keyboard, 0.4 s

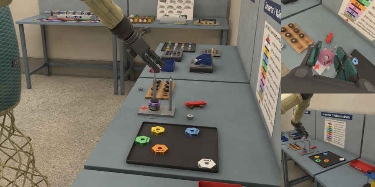R 62 377 1315, 63 74 21, 32 0 -95, 47. Base. Camera 591, 0 36 93, 100 1 0

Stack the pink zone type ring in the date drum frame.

> a1 f24 q1 x10
